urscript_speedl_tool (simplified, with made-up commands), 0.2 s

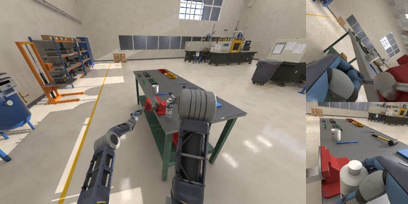R 136 431 714, -58 75 33, 49 0 87, 74, tips 12 -4 105, 18 83 105, 3 82 105, -10 83 102. L -98 568 828, 84 -22 49, 47 -13 -87, 0, tips 18 -37 68, 14 -43 105, 5 -37 62, -9 -34 55. Camera 574, 0 50 87, 100 0 0

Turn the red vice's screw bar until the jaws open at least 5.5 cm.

right: speedl(in_tool([0.001, -0.001, 0.001, 0.00, 0.00, 0.00]), a=5)
right: rq_move(22)
right: set_thumb([0.000, 0.000, 0.000])
right: set_index([0.000, 0.000, 0.000])
right: set_middle([0.000, 0.000, 0.000])
right: set_ring([0.000, 0.000, 0.000])
left: speedl(in_tool([0.001, -0.001, -0.003, 0.00, 0.00, 0.00]), a=5)
left: rq_move(255)
left: set_thumb([0.000, 0.000, 0.000])
left: set_index([-0.004, -0.010, 0.000])
left: set_middle([0.000, 0.000, 0.000])
left: set_ring([0.000, 0.000, 0.000])
